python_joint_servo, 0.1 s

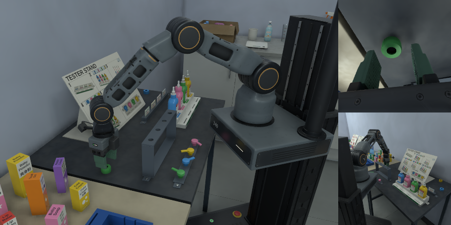R joints 3 57 80 0 44 38, 598 -25 45, -1 0 -100, -65 -76 1, 49. Torso joints 545. Base. Camera 662 788 609, -30 -85 -44, -95 32 2
arm.servo_j([0.046, 0.989, 1.389, -0.005, 0.768, 0.670])
arm.gripper.move(0.049)
torso.move(0.545)
base.move(0.000, 0.000, 0.000)

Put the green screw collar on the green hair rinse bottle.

arm.servo_j([0.044, 1.004, 1.372, 0.000, 0.764, 0.654])
